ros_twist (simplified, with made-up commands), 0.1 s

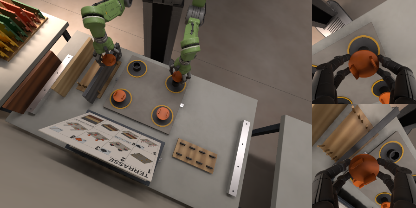R 428 -239 1002, 1 -1 -100, -59 81 -1, 60, tips 19 -38 146, 18 38 146, -18 39 146, -18 -39 146. L 420 162 925, 0 0 -100, 69 73 0, 61, tips 19 38 146, 18 -39 146, -18 -39 146, -18 39 147. Base. Camera 891 44 1691, -34 1 -94, -14 99 6

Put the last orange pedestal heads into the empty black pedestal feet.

right_twist: {linear: {x: -0.122, y: 0.201, z: -0.030}, angular: {x: 0.00, y: -0.02, z: 0.20}}
right_gripper: {position: 0.046}
right_thumb: {thumb_x: 0.000, thumb_y: 0.000, thumb_z: 0.000}
right_index: {index_x: 0.000, index_y: 0.000, index_z: 0.000}
right_middle: {middle_x: 0.000, middle_y: 0.000, middle_z: 0.000}
right_ring: {ring_x: 0.000, ring_y: 0.000, ring_z: 0.000}
left_twist: {linear: {x: 0.000, y: 0.000, z: 0.000}, angular: {x: 0.00, y: 0.00, z: 0.00}}
left_gripper: {position: 0.046}
left_thumb: {thumb_x: 0.000, thumb_y: 0.000, thumb_z: 0.000}
left_index: {index_x: 0.000, index_y: 0.000, index_z: 0.000}
left_middle: {middle_x: 0.000, middle_y: 0.000, middle_z: 0.000}
left_ring: {ring_x: 0.000, ring_y: 0.000, ring_z: 0.000}
cmd_vel: {linear: {x: 0.000, y: 0.000}, angular: {z: 0.00}}
